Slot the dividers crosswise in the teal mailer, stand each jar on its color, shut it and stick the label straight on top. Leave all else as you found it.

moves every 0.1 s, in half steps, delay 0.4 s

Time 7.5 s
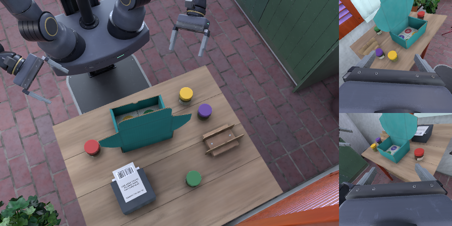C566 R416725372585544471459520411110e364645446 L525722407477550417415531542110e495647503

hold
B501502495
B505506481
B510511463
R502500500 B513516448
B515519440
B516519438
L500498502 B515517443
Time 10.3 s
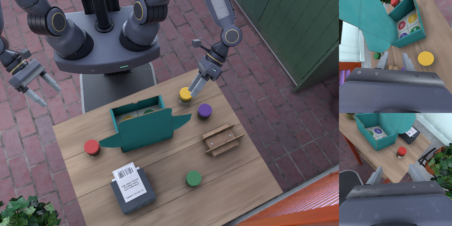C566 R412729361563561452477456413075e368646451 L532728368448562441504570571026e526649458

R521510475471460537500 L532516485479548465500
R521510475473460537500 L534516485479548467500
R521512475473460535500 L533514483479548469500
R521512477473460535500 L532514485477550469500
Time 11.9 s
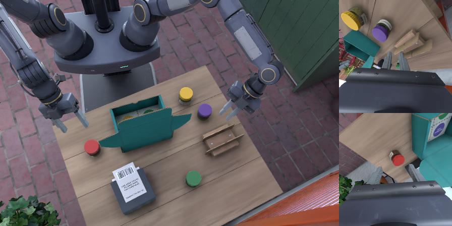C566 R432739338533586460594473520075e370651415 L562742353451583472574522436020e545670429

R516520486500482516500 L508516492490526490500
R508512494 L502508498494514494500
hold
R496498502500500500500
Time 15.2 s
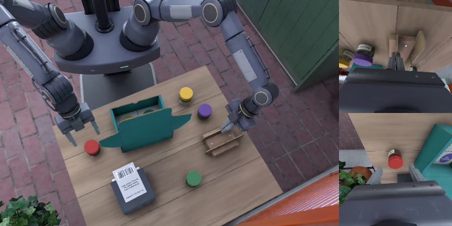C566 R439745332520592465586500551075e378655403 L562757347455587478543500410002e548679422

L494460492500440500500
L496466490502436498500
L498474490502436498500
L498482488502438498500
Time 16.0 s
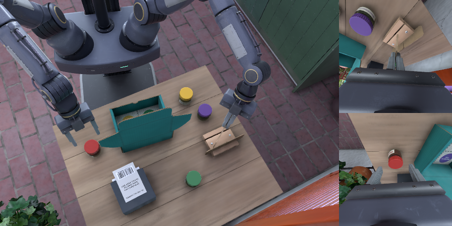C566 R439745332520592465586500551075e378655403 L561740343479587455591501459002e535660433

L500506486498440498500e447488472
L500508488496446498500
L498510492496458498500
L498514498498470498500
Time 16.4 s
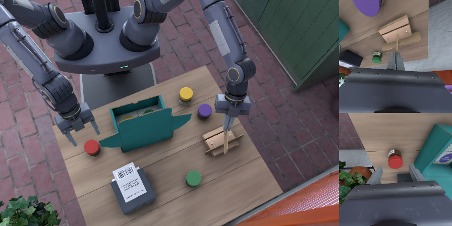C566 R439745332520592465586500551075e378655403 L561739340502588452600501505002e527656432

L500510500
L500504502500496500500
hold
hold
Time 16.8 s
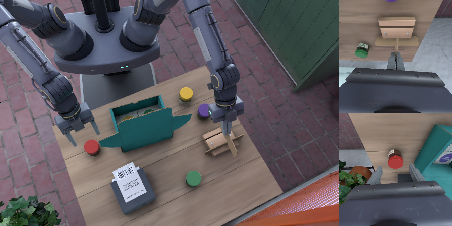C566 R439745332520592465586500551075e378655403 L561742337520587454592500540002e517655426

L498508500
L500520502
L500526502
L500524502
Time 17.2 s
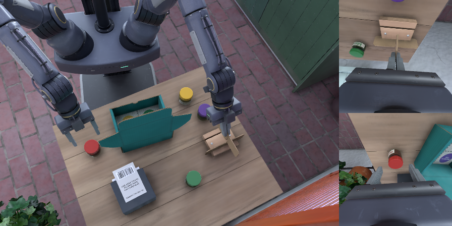C566 R439745332521592465586500551075e378655403 L562743337522587455590500543002e517655425

L500526502
L500530502
L498528502
L498522502
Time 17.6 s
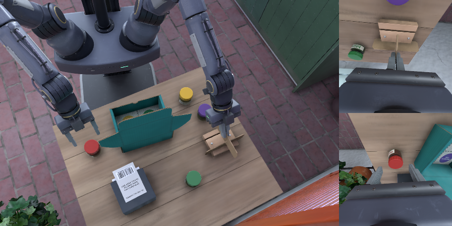C566 R439745332521592465586500551075e378655403 L562748337522587455590500543002e517657423

L500512502
L498504502500500500500
L498500502
hold
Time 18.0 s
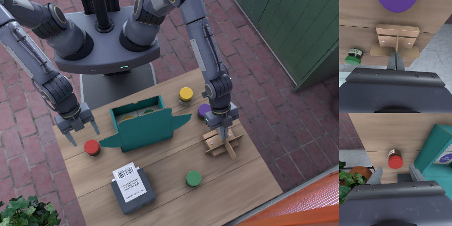C566 R439745332521592465586500551075e378655403 L562754337522587455590500543002e518658421

L500494502
L500480502
L498464504
L492456512500502500500
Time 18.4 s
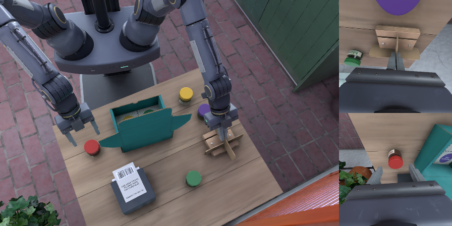C566 R439745332521592465586500551075e378655403 L562755337522586455590500543002e518659421

L483454526502506500500
L471454549504512500500
L456456571506516500500
L444460584506514500500
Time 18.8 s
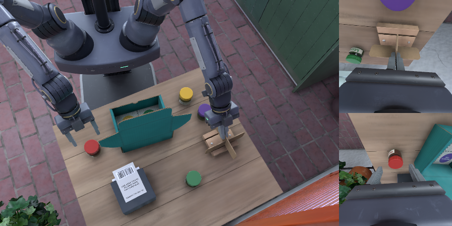C566 R439745332520592465586500551075e378655403 L561750338522587455590500543002e518657422

L438466584504510502500
L432470580504508502500
L424470578
L414472564500500502500
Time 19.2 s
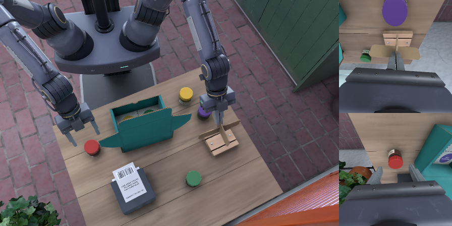C566 R439745332521592465586500551075e378655403 L552739352517588456594498534002e516649441

L405474549
L399480529498496502500
L396482511498496502500
L392486493498496502500
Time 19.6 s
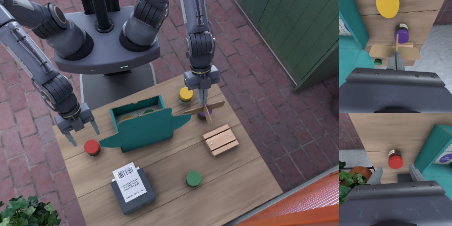C566 R439745332521592465586500551075e378655403 L536733367515589456595499530002e518646463

L393492477496496500500
L397498465
L401502459496500500500
L405510455496502500500
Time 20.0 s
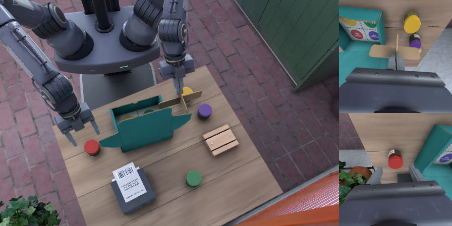C566 R439745332520592465586500551075e378655403 L514729370515588455594500533002e519647467

L417516458
L439522466498504500500
L467524481
L486514492
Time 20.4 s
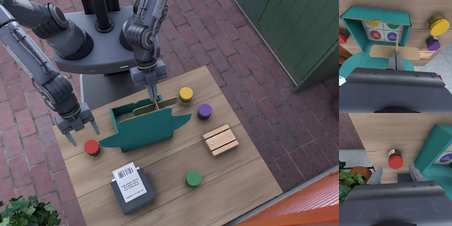C566 R439745332520592465586500551075e378655403 L493730362517587453594500534002e508644454

L496504500
hold
hold
hold
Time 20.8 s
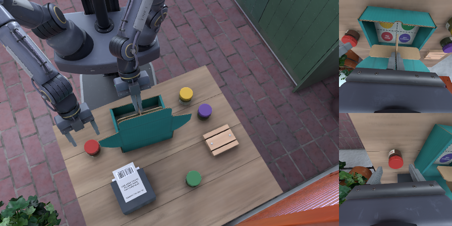C566 R439745332521592465586500551075e378655403 L484735356516587453595500533002e500644446

hold
L502500502
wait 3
L502518502
L502538502e475502481
L502558502e465504471
L500566502
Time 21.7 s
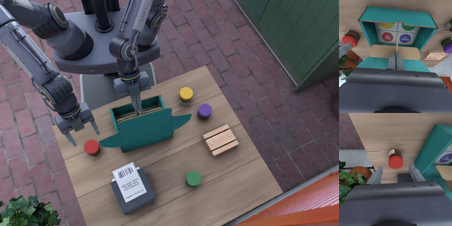C566 R439745332521592465586500551075e378655403 L484735356516587453595500532002e500644446

L502562504
L500548504
L498536502
L500526502
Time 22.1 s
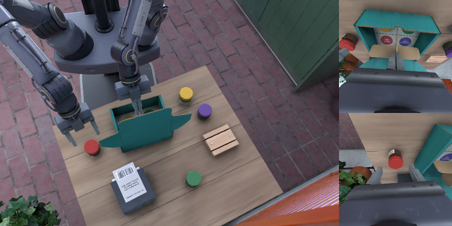C566 R439745332521592465586500551075e378655403 L484745356516587453595500533002e494645440

L500520502
L500518502500502498500
L500518502
L500514504502500500512
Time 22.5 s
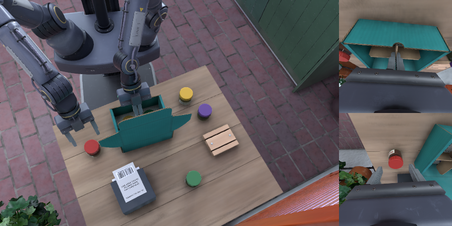C566 R439745332521592465586500551075e378655403 L484755356516586453594500533002e488647435

L500508504
L502504502
L502502502500500500500
hold
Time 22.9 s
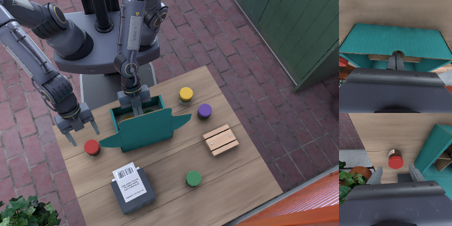C566 R439745332521592465586500551075e378655403 L484759356517586452595499532002e485648433

hold
hold
hold
hold
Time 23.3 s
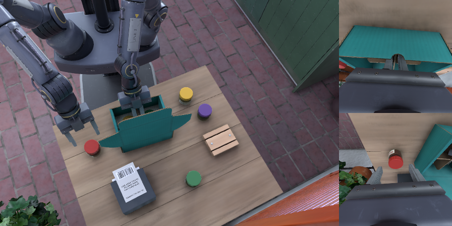C566 R439745332521592465586500551075e378655403 L484760356517587453595499532014e484648433

L500484502
L500468502
L502458502
L504458504500498500500
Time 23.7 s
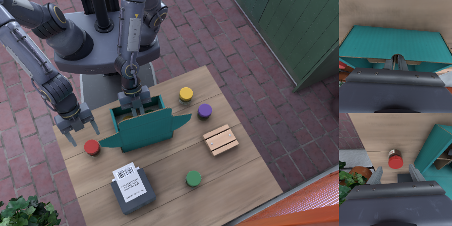C566 R439745332521592465586500551075e378655403 L484760356517587453595499532014e484648433

L518454517500494500500
L535454531502490500540
L555456546504484500540
L568462554504478502540
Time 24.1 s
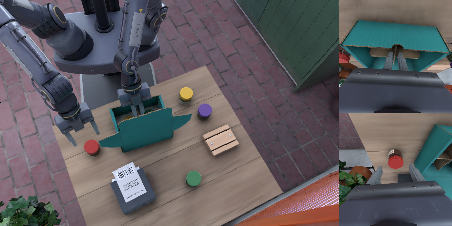C566 R439745332521592465586500551075e378655403 L484753356517586453595499532014e489646436

L578474560504476502540
L582488562506476502540
L582500564506474504540
L580506564506474504534
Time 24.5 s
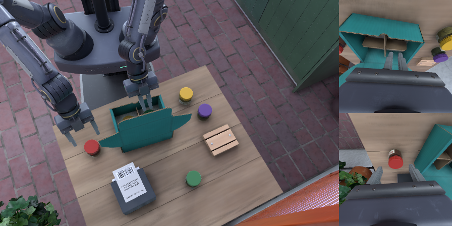C566 R439745332521592465586500551075e378655403 L495743365521588457590499543014e503644450

L574508560506476504500
L568508554504480502500
L549510535502486502500
L533512521502490500500
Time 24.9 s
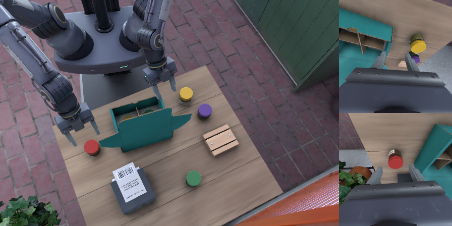C566 R439745332521592465586500551075e378655403 L513742379526590465581500559070e515645462

L514508508
L504502502500498500500
hold
hold
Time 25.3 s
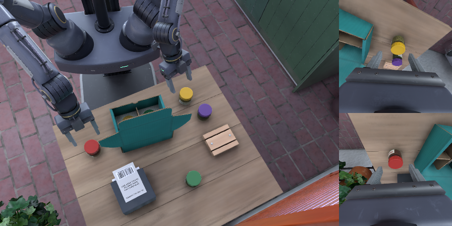C566 R439745332521592465586500551075e378655403 L524744387528591470573500568075e520647468

L498498502
hold
L500508500
L504522494
L510536490
L514546486
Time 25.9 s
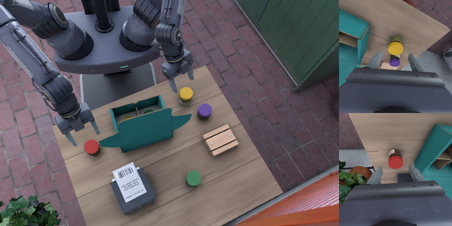C566 R439745332521592465586500551075e378655403 L525745387528591470573500569075e520647468

L512544488500502500500
L508532492
R500498502 L506520496500500500467
L502508498
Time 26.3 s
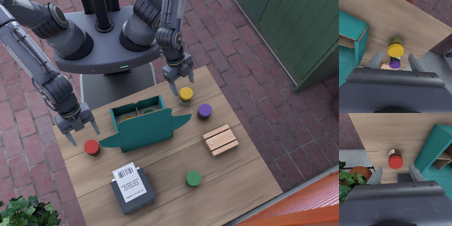C566 R439745332520592465586500551075e378655403 L526751385528591470573500569075e514645459

hold
hold
hold
hold
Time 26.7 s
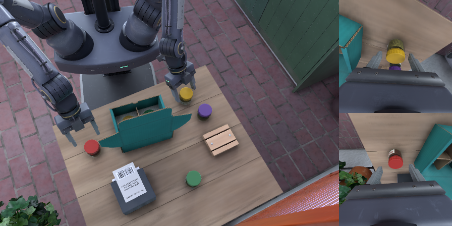C566 R439745332521592465586500551075e378655403 L528757383528591471573500568075e511645452

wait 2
L498480500
L494460498500502500500
L480438489498506500500
L465424481498508500500
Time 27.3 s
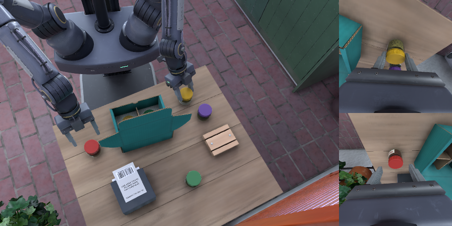C566 R439745332521592465586500551075e378655403 L528758383528591471573500568051e511645452

L449418471498512500500
L437422466498514498500
L423436462498514498500
L413454457498516500500
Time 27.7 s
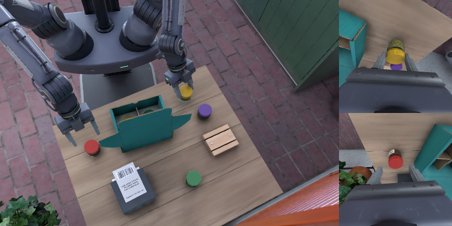C566 R439745332521592465586500551075e378655403 L526748381527591469575500566051e516645462

L405476457500518500500
L401492457500520500500
L399502457500520500500
L403508459500520500500e439498450
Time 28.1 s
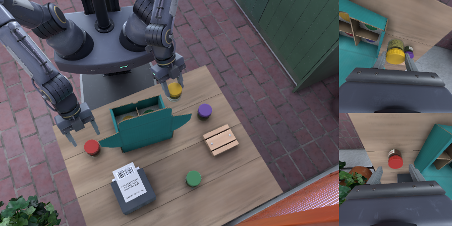C566 R439745332520592465586500551075e379655402 L511733374524591466581500558051e514645461

L407514461500522500500
L415516464502520502500
L437518472502516502500
L460516483500512500500
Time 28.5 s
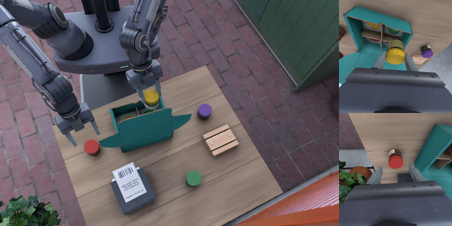C566 R439745332520592465586500551075e379655403 L490732364519591463589500546051e502644450

L486508496
L496502500
hold
hold
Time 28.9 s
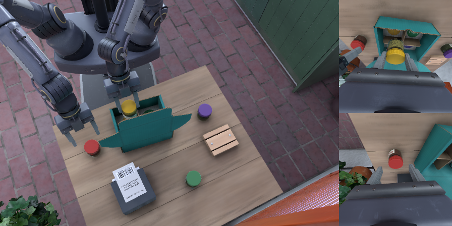C566 R439745332521592465586500551075e378655403 L473736356514591462594499534051e493645441

R504514496 L502518504
R508530490 L502538504
R510544486 L502558502
R510546484 L500566502500500502500
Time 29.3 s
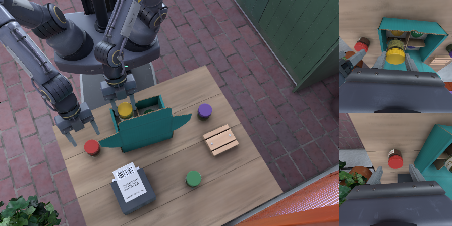C566 R439745332521592465586500551075e378655403 L472737356514591462595499532051e493645441

R508538486 L500560502
R506526492498500500467 L502548502
R504512498 L500532504
R502504500 L500520504500500500510
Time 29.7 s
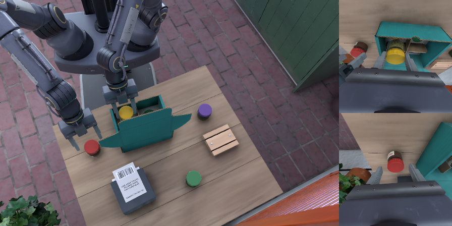C566 R441754329521592465586500551075e382658397 L472748356513591462595500532051e488647436

L500510502500500500505
hold
L500502502
hold
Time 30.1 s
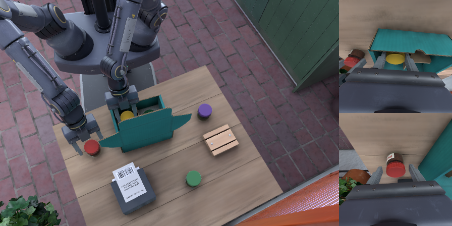C566 R442757328521591465586500551074e384659394 L472756356513591462595500532051e485648432

hold
hold
hold
hold
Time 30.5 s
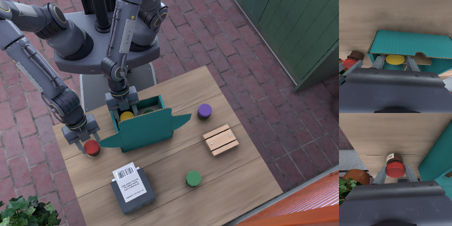C566 R442758328521591465586500551051e384660394 L472757356513591462595500532056e484649431

hold
R502498502
hold
R502498502
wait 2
L502482502
R502494502 L502464502
R504478504 L504456502
R508458504500502498500 L512458500500504500500
R522434509500506498500e493486520 L536462499500512498500
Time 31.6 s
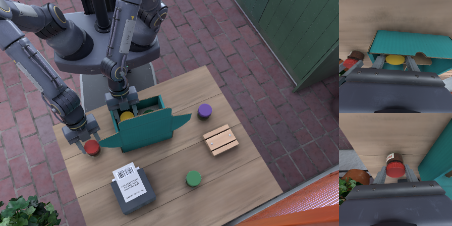C566 R442758328521591465586500551051e384660394 L472757356513591462595500532056e485648432

R538418517500510500500 L564468496502520496519
R555416528500510500500 L588476497502524496500
R569420532500510500500 L602480497500528498500
R581438536500512500500 L608486499500528496500
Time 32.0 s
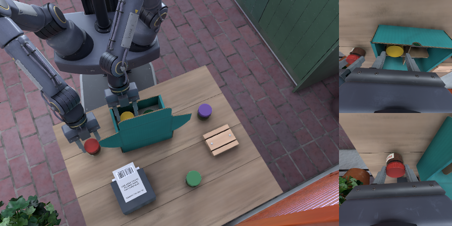C566 R443753328521591465586500550051e383658396 L474749356513591462595500531056e489647436

R589460537500512500500 L608490499500528496500
R591488529500512502500 L606494497500526496500
R589510521500512500500 L610496497500526496500
R564524512498510500500 L606500493500524496500
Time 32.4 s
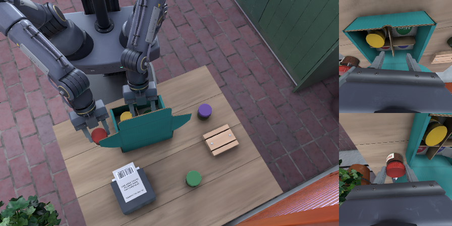C566 R456734334518591463590499543051e390654402 L494743354507591460599498512075e508646442

R536526505 L604502489498522496500
R516516500 L605506481498522498500
L599506473498522498500
L579506458496518500500
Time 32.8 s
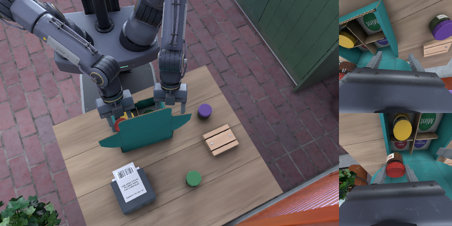C566 R475733339514592462594500534051e404656400 L518742354501591460600496492075e518648444

R496498502500502500500 L560504442496514502500
L532500423494510502500
R498498502500500500500 L505496408494506504500
L481494401494502506500
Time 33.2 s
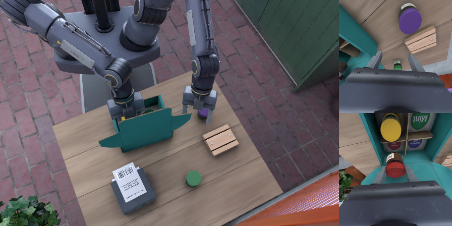C566 R479737339513591461594500533051e407657399 L540743348495591458597494476075e527654438

L465494399494500506500
L457496405496500506500
L454500415496498504500
L462508433496498504500
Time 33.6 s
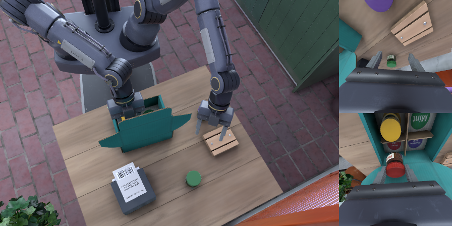C566 R479737339513591461595500532051e407657399 L545744330489589456595497470075e531663424

L475512457
L489508482
hold
hold
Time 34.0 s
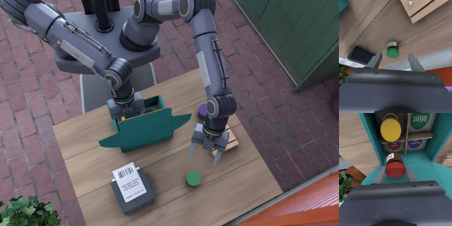C566 R479737339513591461595500533051e407657399 L537744310486587453596500471075e527672410

hold
hold
hold
R496498502
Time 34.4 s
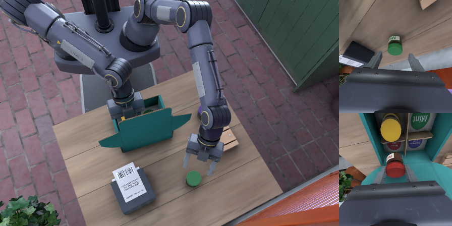C566 R479737339513591461595500533051e407657399 L535746306485587453596500471075e527673408

L498496502
hold
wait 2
R498516500 L494512494
R498538500 L490528486
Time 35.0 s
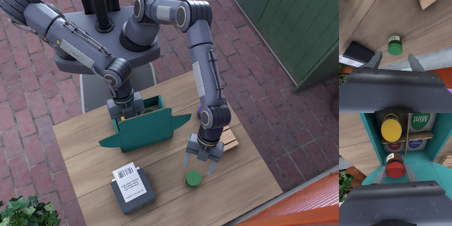C566 R478737339513591461595500533051e407657399 L535745306485587452596500471075e527673408

R498558500 L489542478
R496566502 L491544476
R498560502 L493536482
R498548502e513516480 L492524488498500500467
R498530502 L496510496
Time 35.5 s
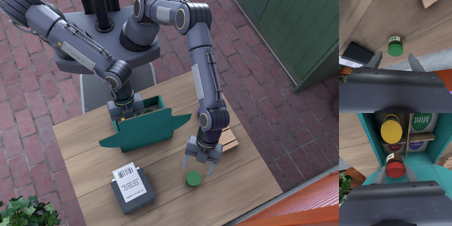C566 R478741339513591461595501533051e408658398 L534749304485587453596500471075e527675406

R498522504500500500510 L498504498
R500510502500500500505
R500502502 L498498502
hold
